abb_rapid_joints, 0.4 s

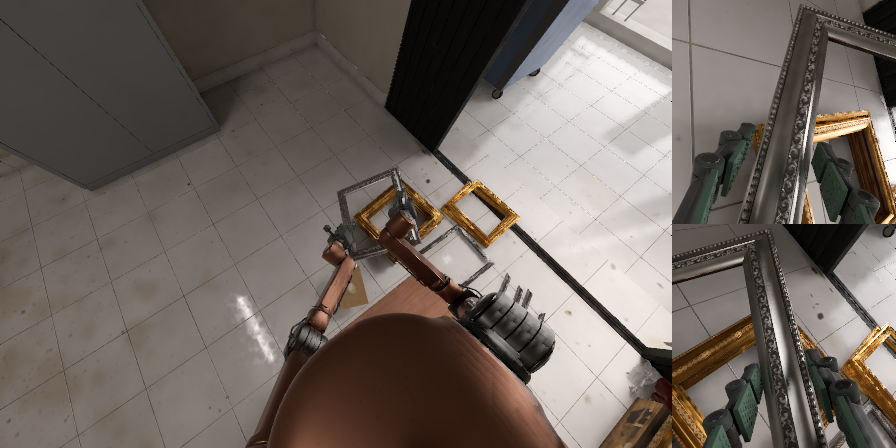R joints 11 23 0 114 -22 -82 -152, 567 -533 378, 36 -62 -70, -37 -78 50, 44. L joints 55 -13 -52 38 -3 -17 63, 671 -309 218, 44 -63 -64, -36 -78 51, 60. Torso joints 32. Camera 372 -23 1273, 30 -21 -93, -57 -82 1
T_ROB_R: MoveAbsJ [10.9,22.5,-0.4,114.3,-22.3,-82.4,-152.2], vmax, fine, tool0;
T_ROB_R: g_MoveTo 43.9;
T_ROB_L: MoveAbsJ [55.3,-13.0,-52.0,38.4,-2.6,-17.1,63.0], vmax, fine, tool0;
T_ROB_L: g_MoveTo 59.8;
Set_torso [32.4];

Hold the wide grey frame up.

T_ROB_R: MoveAbsJ [10.8,22.5,-0.1,114.7,-21.8,-82.3,-152.2], vmax, fine, tool0;
T_ROB_R: g_MoveTo 34.6;
T_ROB_L: MoveAbsJ [55.2,-12.9,-52.0,38.4,-2.7,-17.1,63.0], vmax, fine, tool0;
T_ROB_L: g_MoveTo 19.8;
